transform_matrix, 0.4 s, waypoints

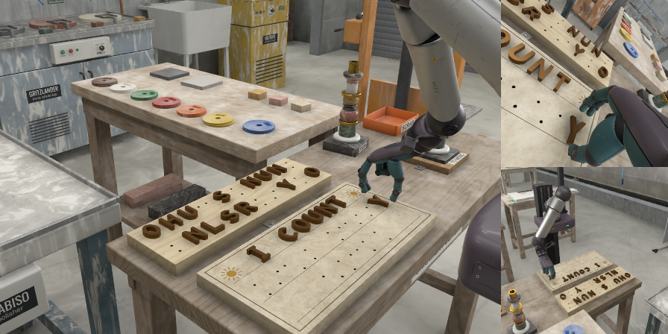R 478 -205 63, 0 0 -100, 100 8 0, 55, tips 15 11 124, 24 81 126, 7 82 125, -10 41 60, -22 40 55. Base. Camera -52 713 601, 66 -62 -43, -68 -73 1
matrix: -0.084 0.996 0.001 0.478 0.996 0.084 -0.001 -0.205 -0.002 0.001 -1.000 0.063; gripper: 0.055; thumb: 0.015 0.011 0.124; index: 0.024 0.081 0.126; middle: 0.007 0.082 0.125; ring: -0.010 0.041 0.060; little: -0.022 0.040 0.055
base: 0.000 0.000 0.000

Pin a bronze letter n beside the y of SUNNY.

matrix: -0.212 0.977 0.000 0.633 0.977 0.212 -0.002 -0.178 -0.002 0.000 -1.000 0.068; thumb: 0.015 0.012 0.124; index: 0.024 0.082 0.125; ring: -0.010 0.040 0.066; little: -0.021 0.040 0.059
